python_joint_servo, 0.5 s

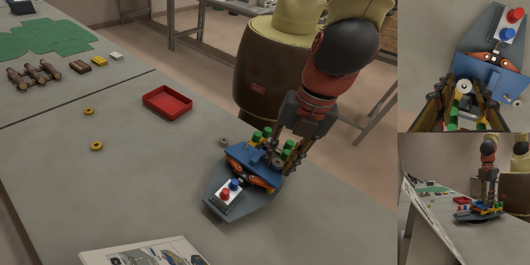R joints -23 24 35 92 0 30 6, 539 212 115, 0 0 -100, 28 -96 0, 35. Torso joints 273. Base. Camera 927 226 504, -60 -39 -70, -61 79 8
arm.servo_j([-0.395, 0.414, 0.602, 1.599, -0.005, 0.521, 0.110])
arm.gripper.move(0.035)
torso.move(0.273)
base.move(0.000, 0.000, 0.000)

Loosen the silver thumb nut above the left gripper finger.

arm.servo_j([-0.393, 0.412, 0.606, 1.595, 0.004, 0.524, 1.169])
